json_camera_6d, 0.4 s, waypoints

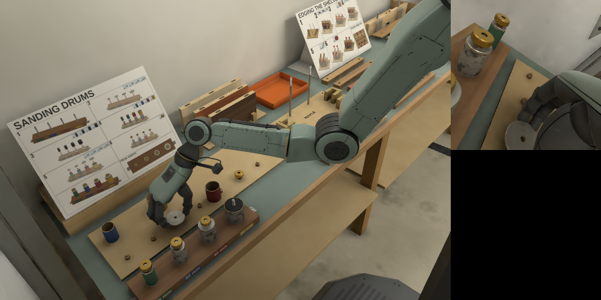R -142 187 1026, 8 78 62, -84 39 -39, 46, tips 19 24 149, 31 89 150, 8 88 149, -13 52 68. Base. Camera 815, -9 -77 -63
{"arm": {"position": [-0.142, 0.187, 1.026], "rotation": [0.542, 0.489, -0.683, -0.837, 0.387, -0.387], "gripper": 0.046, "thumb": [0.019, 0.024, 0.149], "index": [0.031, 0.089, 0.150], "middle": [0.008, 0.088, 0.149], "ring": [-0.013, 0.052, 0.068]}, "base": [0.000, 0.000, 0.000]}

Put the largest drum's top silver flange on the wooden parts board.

{"arm": {"position": [-0.140, 0.188, 1.027], "rotation": [0.542, 0.490, -0.682, -0.837, 0.387, -0.387], "gripper": 0.031, "thumb": [0.020, 0.038, 0.146], "index": [0.030, 0.081, 0.149], "middle": [0.008, 0.081, 0.147], "ring": [-0.013, 0.052, 0.068]}, "base": [0.000, 0.000, 0.000]}
